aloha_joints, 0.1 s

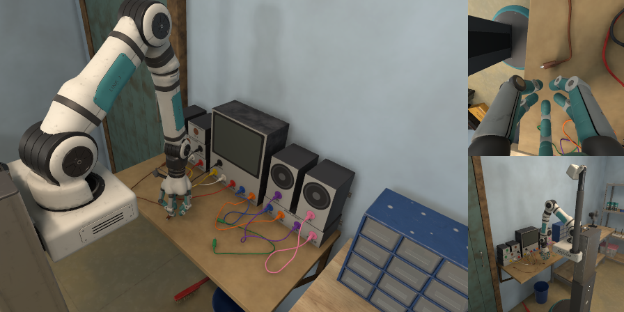R joints -12 44 128 -9 15 63, 391 58 62, -12 -7 -99, 74 -67 -4, 28, tips 0 -22 147, 21 -7 146, 13 18 146, -13 18 146, -21 -7 146. Torso joints 894. Base. Camera -96 -623 853, 63 55 -55, 69 -72 7
[-0.202, 0.769, 2.237, -0.165, 0.267, 1.094, 0.18, 0.000, -0.022, 0.147, 0.021, -0.007, 0.146, 0.013, 0.018, 0.146, -0.013, 0.018, 0.146, -0.021, -0.007, 0.146, 0.894, 0.000, 0.000, 0.000]

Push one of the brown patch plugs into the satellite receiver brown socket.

[-0.213, 0.772, 2.234, -0.160, 0.268, 1.100, 0.18, 0.000, -0.022, 0.147, 0.021, -0.007, 0.146, 0.013, 0.018, 0.146, -0.014, 0.018, 0.146, -0.022, -0.007, 0.146, 0.894, 0.000, 0.000, 0.000]
